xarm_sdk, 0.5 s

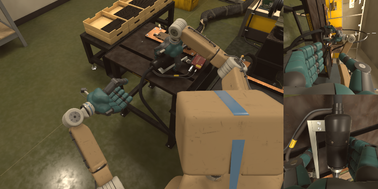R 588 -599 46, 23 -11 -97, 94 -24 25, 107, tips 0 -68 181, 43 64 184, 14 64 184, -14 65 184, -43 65 184. L 579 -191 161, -9 -98 -18, -10 -17 98, 55, tips 0 42 181, 43 -39 183, 14 -39 183, -14 -39 183, -43 -39 183. Camera 95 208 856, 43 -47 -77, -78 -63 -5
right.set_servo_cartesian([587.5, -599.0, 46.2, 165.6, 3.1, 75.0])
right.set_gripper_position(581)
right.move_thumb(0.0, -68.2, 180.5)
right.move_index(42.7, 64.5, 183.7)
right.move_middle(14.2, 64.4, 183.7)
right.move_ring(-14.2, 64.5, 183.7)
right.move_little(-42.7, 64.5, 183.7)
left.set_servo_cartesian([578.7, -191.2, 160.9, 100.3, -4.6, -6.1])
left.set_gripper_position(297)
left.move_thumb(0.0, 41.8, 180.6)
left.move_index(42.7, -38.6, 183.4)
left.move_middle(14.2, -38.6, 183.4)
left.move_ring(-14.2, -38.6, 183.4)
left.move_little(-42.7, -38.6, 183.4)

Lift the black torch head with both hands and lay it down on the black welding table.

right.set_servo_cartesian([630.4, -552.1, 52.6, 167.9, 1.6, 63.2])
right.set_gripper_position(501)
right.move_thumb(0.0, -38.2, 179.6)
right.move_index(42.7, 52.5, 183.9)
right.move_middle(14.2, 52.5, 183.9)
right.move_ring(-14.2, 52.6, 183.9)
right.move_little(-42.7, 52.5, 183.9)
left.set_servo_cartesian([578.5, -190.9, 161.0, 100.3, -4.6, -6.1])
left.set_gripper_position(298)
left.move_thumb(0.0, 42.1, 180.6)
left.move_index(42.7, -38.9, 184.0)
left.move_middle(14.2, -38.9, 184.0)
left.move_ring(-14.2, -38.9, 184.0)
left.move_little(-42.7, -38.9, 184.0)
